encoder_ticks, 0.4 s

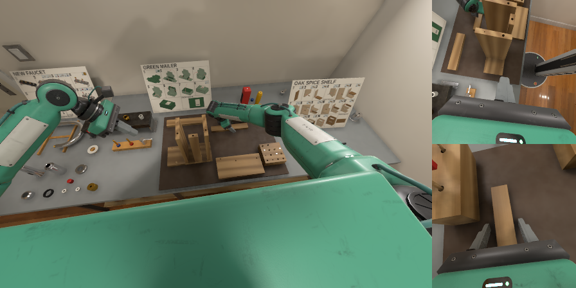R joints 64 8 -99 45 54 -89 -41, 687 -203 25, -1 -57 -82, -100 2 0, 63. L joints 41 59 -35 120 94 -88 139, 482 248 329, -1 -49 -87, -100 1 0, 0. Torso joints 845. Base. Head -9 58. Camera 123 -8 762, 52 -8 -85, -15 -99 0
2773,2142,926,2559,2661,1039,1576,63,2511,2718,1654,3408,3120,1045,3626,0,845,0,0,2048,1950,2710

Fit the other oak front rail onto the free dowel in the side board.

2771,2144,930,2557,2665,1041,1574,23,2512,2716,1653,3408,3119,1044,3627,0,845,0,0,2048,1951,2710
